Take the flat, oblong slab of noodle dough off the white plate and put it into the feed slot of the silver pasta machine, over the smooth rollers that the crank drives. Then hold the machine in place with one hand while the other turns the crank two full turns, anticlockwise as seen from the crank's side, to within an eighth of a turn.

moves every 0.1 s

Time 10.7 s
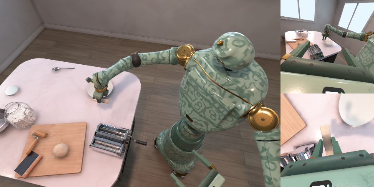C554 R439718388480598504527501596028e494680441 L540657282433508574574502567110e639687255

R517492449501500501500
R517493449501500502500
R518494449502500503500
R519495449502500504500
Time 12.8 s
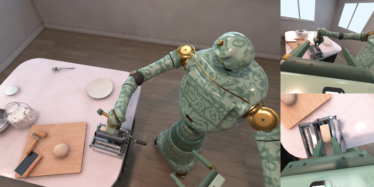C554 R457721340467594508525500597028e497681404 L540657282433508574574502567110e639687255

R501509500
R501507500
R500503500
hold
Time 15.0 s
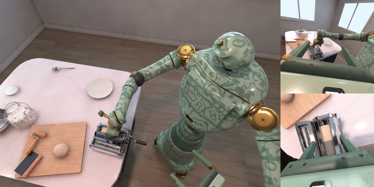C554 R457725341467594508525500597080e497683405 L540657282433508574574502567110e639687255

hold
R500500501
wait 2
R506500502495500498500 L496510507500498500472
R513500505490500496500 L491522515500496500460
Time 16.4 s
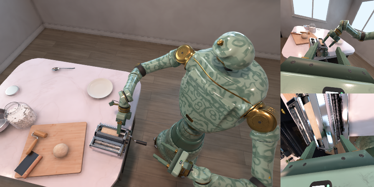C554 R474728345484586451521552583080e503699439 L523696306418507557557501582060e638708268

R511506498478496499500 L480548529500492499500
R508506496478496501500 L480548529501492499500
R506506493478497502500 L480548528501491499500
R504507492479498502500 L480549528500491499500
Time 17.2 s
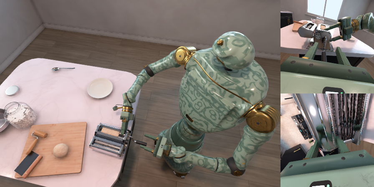C554 R478734340487549414513587548055e519713451 L506736331407507537537500593060e628727294

R498501499 L493518508500497499500
R498505500 L497508503
R497508500 L499503500
R496511500
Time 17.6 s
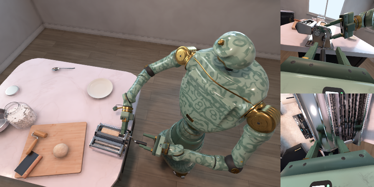C554 R477734340486547413512588546055e519713451 L506739333407508535536500593060e626728297

hold
L498501499500500500500
hold
hold
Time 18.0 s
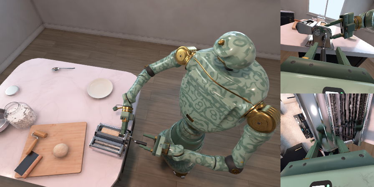C554 R477734340486546412511589545054e519714451 L506739333407508535536500593060e626728297

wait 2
L497501500
L496501500
hold
L497501499
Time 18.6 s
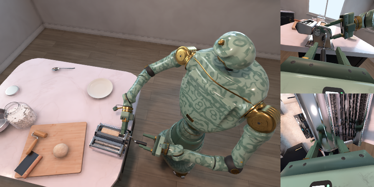C554 R477734340486546412511589545054e519714451 L505739333407508535536500593060e625728297

hold
hold
L496505500499500499497
L493510501499500498500
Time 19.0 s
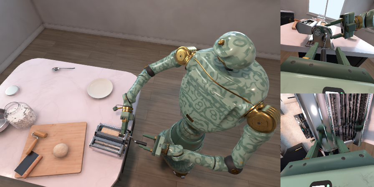C554 R477734340486546412511589545054e519714451 L505740333407508535536501593057e625728296

L490514502498500496495
L489518502498500495491
L490518502498500495500
L490516501498500496500
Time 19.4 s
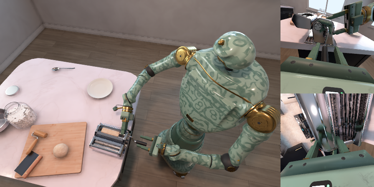C554 R477734340486546412511589545054e519714451 L501746334408514535536501593048e621729300

L491515501498500497500
L493513501498500497500
L495507500
L497503500500500499497
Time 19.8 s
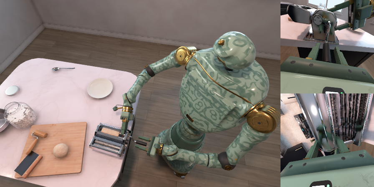C554 R477734340486546412511589545054e519714451 L499751334408518535536502593048e619729301

hold
L498501499500500499460
L498501499500500499460
L499501501500500500490
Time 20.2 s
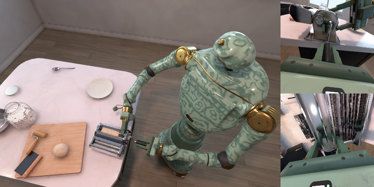C554 R477734340486546412512589545055e520714451 L498751333408519534534502594024e619729304

L500501503500503500490
L501501504500505499490
L501501504500505499490
L501500505500506499490
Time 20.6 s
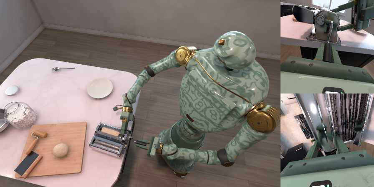C554 R477734340486546412512589544054e520714451 L498751333406518530530502595021e620730306

hold
hold
hold
hold
L502500510509507497500
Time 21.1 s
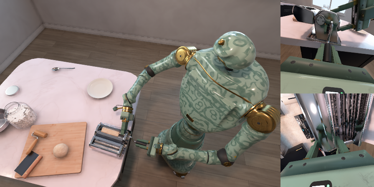C554 R477734340486546412512589544054e520714451 L498751333406518530530501595021e620730306

L504499516520507494500e496494482
L507496525533507490500
L509491534542508487500
L510485536547509487500
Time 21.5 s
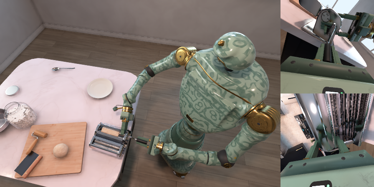C554 R477734340486546412512589544054e520714452 L500750338408513536526452584021e620730305

L509479534549508489500
R497511501 L508473531552508490500
L507467528554507491500
R497511502 L505463522556506491500
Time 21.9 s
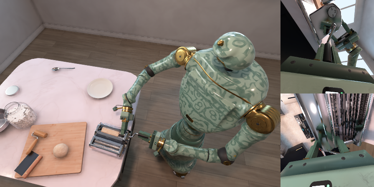C554 R477734340486546412512589544054e519714452 L502744345409504541514409539022e622732309

L503460516557506492500
L501458508557505493500
L499457501556503494500
L497459494555501494500
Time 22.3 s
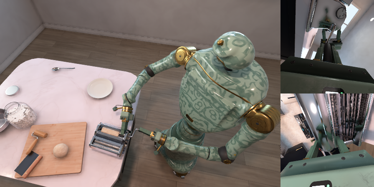C554 R477734340487546412512589544054e519714451 L502733348408493540495405470023e623732310

L495460488555500494500
L494463481554498495500
R497512503 L492467476552496496500
R497512502 L491473470550494495500
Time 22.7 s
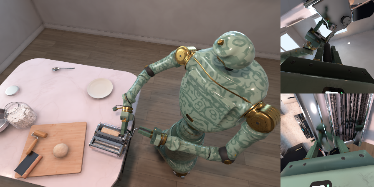C554 R477734340487546412512589544054e519714451 L501724343406485532479451416024e623732309

L490480466549493493500
L490488463548492491500
R497511503 L489495462548491489500
L490503463547491487500
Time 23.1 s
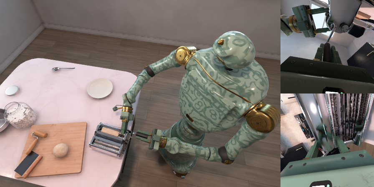C554 R477734340486546412512589544054e519714451 L498719333404483521476519405023e622732309

R497511502 L490510464547491485500
L491517467546491483500
L492524469546492482500
L494529474545493481500
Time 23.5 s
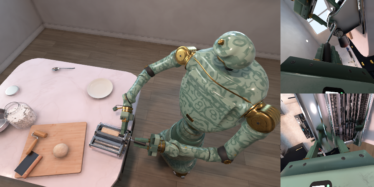C554 R477734340486546412512589544054e519714451 L495723323401490511485578439022e621732310

L496534479545495480500
L497538485545496479500
L499541490545498478500
L501542498545500477500
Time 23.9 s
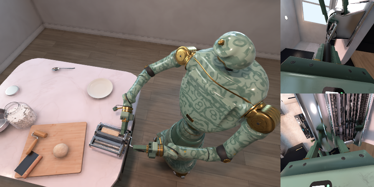C554 R477734340486546412512589544054e519714451 L494731318400500507500600494021e620732312

R497511501 L503542504545502478500e502501500
L505541512545504479500e502500496
L507537517544505480500e502499494
L507530519536506483500
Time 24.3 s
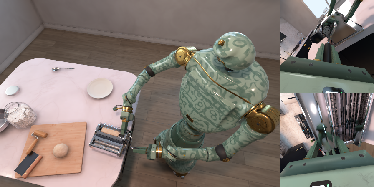C554 R477734340486546412512589544054e519714452 L494743320402515513520575562021e620732313

L507523519526506487500
L506516515514506492500
L505512512
L504509510
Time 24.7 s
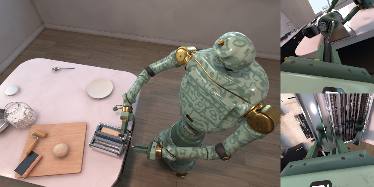C554 R477734340486546412512589544054e519714451 L495748323403518516524561576021e620733315

hold
R498511502 L502502505498507497500
L502502505498507497540
L502502505498507497540
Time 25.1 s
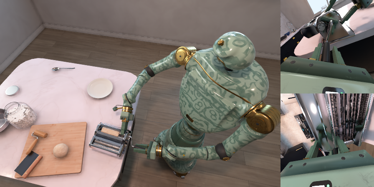C554 R477734340486546412512589544054e520714452 L496748324403519518526561575035e620733315

L501500502499506498531
hold
L501501500492502501500
L506500498473500507500
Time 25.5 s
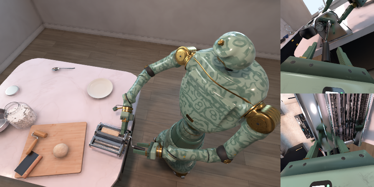C554 R477734340486546412512589544054e519714451 L497748324404520520529568568066e621732311

L509500495456500512500
L508499494449500514500
L504499495448499514500
L501499498448499514500
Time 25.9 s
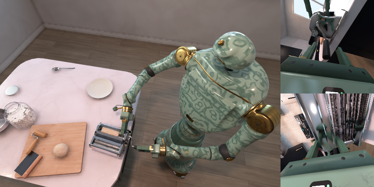C554 R477734340486546412512589544054e519714451 L500747322401511508511599503066e626733314

L499498499448499514500
L499498500448499514500
L499498500449499514500
L499498500449499513500
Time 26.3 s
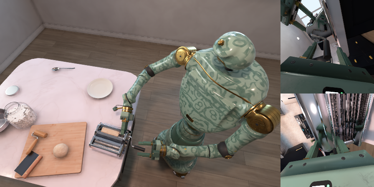C554 R477734340486546412512589544054e519714451 L500746322400494506492574433066e625734318

L499498500448499513500
L499498501448500514500
L499499502448500514500
L499499503448499514500
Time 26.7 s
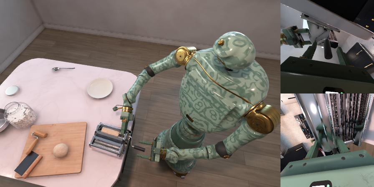C554 R477734340486546412512589544054e519714451 L500745323403482515483505402066e622733318

L499499503449499514500
L499500503449499514500
L499501502448500513500
L499501503448500513500
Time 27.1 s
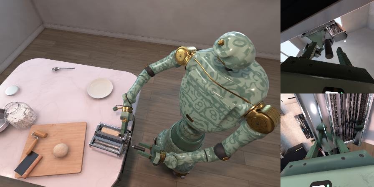C554 R477734340486546412512589544054e519714451 L501745324407479529489441420066e619732315

L499502503448499514500
L499502503449499514500
L499502502449500514500
L499502501448500514500
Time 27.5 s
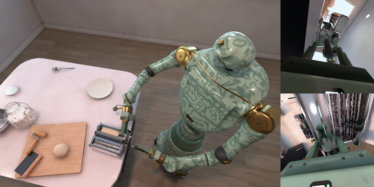C554 R477734340486546412512589544054e519714451 L501746325410487542506402483066e618731309

L499503501448499514500
L499503501449499514500
L499503500449500514500
L498504499449500513500
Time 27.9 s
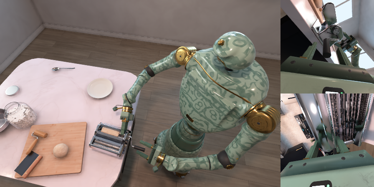C554 R477734340486546412512589544054e519714451 L501747325411505546527426562066e620730303

L498504499449499513500e504496485
L498502499449499514500e504495484
L498502499450500513500
L495502499454500512500e499495489
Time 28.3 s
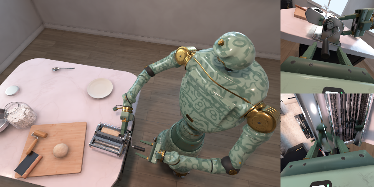C554 R477734340486546412512589544054e519714451 L501748324409518536536494593066e621727295

L493501499458500512479e500504510
L490501500456500512500
L487502500453499512460
L489502499466499509460
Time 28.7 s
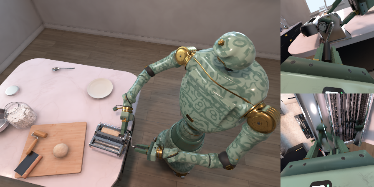C554 R477734340486546412512589544054e519714451 L497748324405521525532550581025e620729302

L495503503485500503475
R498511501
hold
L498503505
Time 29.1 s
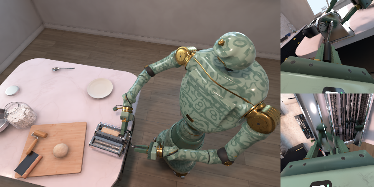C554 R477734340486546412512589544054e519714451 L496747323403518518525562575021e621731308

hold
R498511502
hold
L498503506
L498505509507506495500
L500508514517506492500
L502511523530506488500
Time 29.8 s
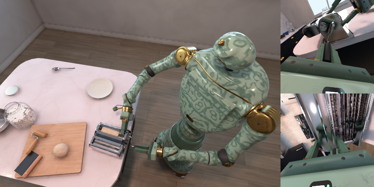C554 R477734340486546412512589544054e520714452 L496747324404517520526553580021e620731306

L505514532541506485500
L506510537547507485500
R498511501 L506505539549507486500
L506499540548507486500
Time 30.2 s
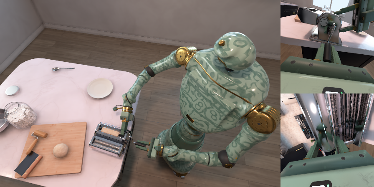C554 R477734340486546412512589544054e519714452 L499750332406516531530491595021e620730304

L506493541548508486500
L506486539549508487500
L505479537550508489500
R498511502 L504473534553508489500
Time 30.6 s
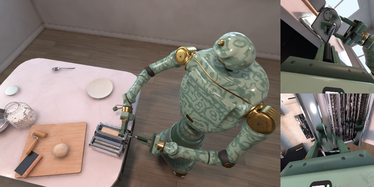C554 R477734340486546412512589544055e519714452 L502748341408509538522432570021e622731306

L503468529555508490500
L501463521555507491500
L500460515556506492500
L498458508556505493500
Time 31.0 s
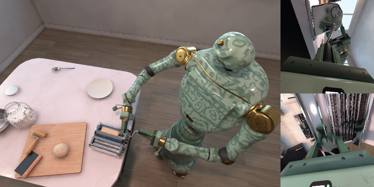C554 R477734340486546412512589545054e519714452 L503739347409499541506401511022e623732309

L495453501556503494500
R499511501 L493454494555501494500
L491457487554499495500
R499511501 L490463480552496495500
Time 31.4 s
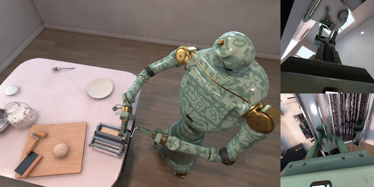C554 R477734340486547413512588545054e519714451 L503729347408490539488414450023e623732308

Re503504497 L488467476550495495500
L487473471549493494500
L486479468549492493500
L486486466549491491500
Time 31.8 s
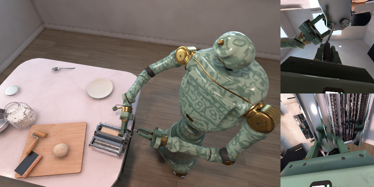C554 R477734340486547413512588545054e519714451 L500720338405483528476477406023e622732308

L486493465549491489500
L487500465548491488500
L487507466548491486500
L488513468547491485500
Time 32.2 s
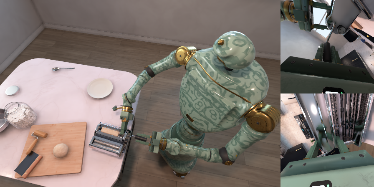C554 R477734340486546412512589545054e520715451 L498720330403486518478537410023e622731308

L489519470547491484500
L490524474547492482500
L492529478547494481500
L495529488546497480500
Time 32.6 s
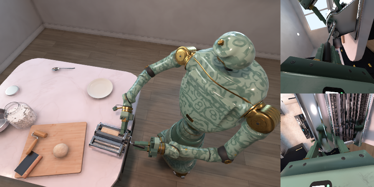C554 R477734340486546412512589544054e520715451 L495727321401495510492592463022e621732309

L496535490545497479500e498502511
L498538496546498478500e498502510
R499511500 L500539503546500477500
L502538510546502478500
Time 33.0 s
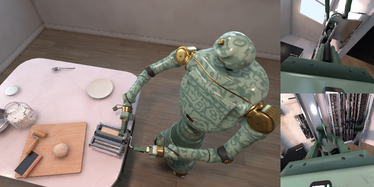C554 R477734340486546412512589544054e520715451 L495735318401506510508598520021e621732310

L504536517546503479500
L505533523547505480500
L507528529547506482500
L508521534547507483500e499498490
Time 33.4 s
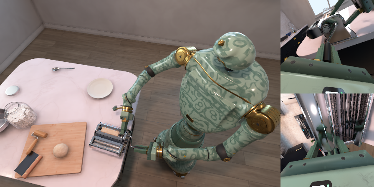C554 R477734340486546412512589544054e520714451 L496746323403518519525553581021e621733314

L509515538547508485500e498498488
L508507535540508488500e498498489
L506502530531508491500e497498490
L504499523518508495500e497497489
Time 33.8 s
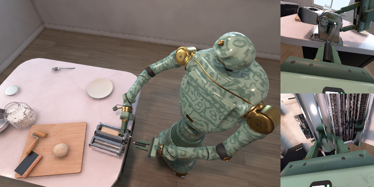C554 R477734340486546412512589544054e520715452 L498750331406519529529497596021e621733315

L502497518508508499500e496497489
Le495497489
hold
L499496508
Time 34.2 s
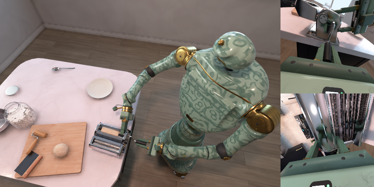C554 R477734340486546412512589544054e520715451 L499751334407519531529488595021e622733315

R500509501504500499526 L498501509498507503539
R500503501502500500500
R501492500500500500500 L500497504500506502500
R503488503504500499500 L509491499
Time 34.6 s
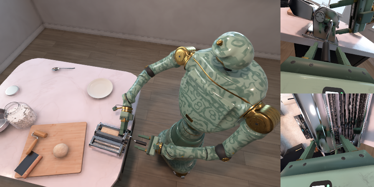C554 R476734341486546413512589545080e520714452 L498751336408518535534490594060e621732313

R504491507510500497500 L518487495
R503491509516500495500 L525484492
R503491509519499494500 L530484490
R502491507521499494500 L534487489
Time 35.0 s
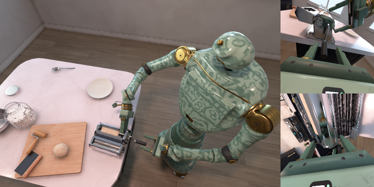C554 R478731343488560421516579559080e513708451 L506746333409518537535490593060e630733311

R502489505521500495500 L535491491
R501483504519500495500 L529494493
R501476504515499496500 L520496495
R501465506508499498500 L511498497
